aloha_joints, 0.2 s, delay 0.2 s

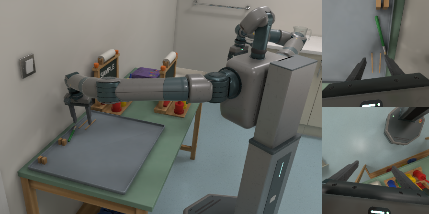R joints 106 75 -91 131 -78 97 -123, 423 -384 992, 1 0 -100, 0 100 0, 128. L joints 87 58 -100 65 104 -71 -45, 680 540 814, 10 -17 -98, 76 65 -4, 70. Torso joints 648. Base. Camera -676 1199 1671, 66 -59 -46, -64 -76 6
[1.512, 1.021, -1.752, 1.135, 1.811, -1.231, -0.792, 0.55, 1.843, 1.305, -1.595, 2.285, -1.369, 1.701, -2.149, 1.00, 0.648, 0.000, 0.000, 0.000]

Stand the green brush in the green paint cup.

[1.527, 1.091, -1.758, 1.167, 1.857, -1.184, -0.149, 0.55, 1.844, 1.305, -1.594, 2.284, -1.367, 1.703, -2.149, 1.00, 0.647, 0.000, 0.000, 0.000]
